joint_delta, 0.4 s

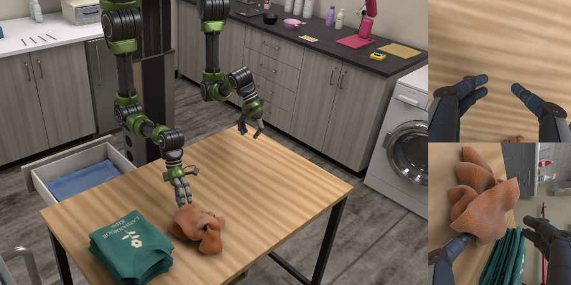R joints 5 -6 112 -6 -84 16, 577 -313 899, 83 -33 -44, 41 -16 90, 76, tips 0 -47 146, 12 46 147, -12 45 146. L joints -21 2 128 -20 -94 -157, 465 113 973, 0 1 -100, 98 17 0, 37, tips 0 27 146, 12 -27 147, -12 -26 146. Torso joints 637. Base. Camera 1386 -947 1851, -61 57 -56, 66 75 5

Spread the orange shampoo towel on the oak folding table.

R488484505482534518501t500501500i500500500m500500500 L500500500500500500499t500500500i500499500 B500500500
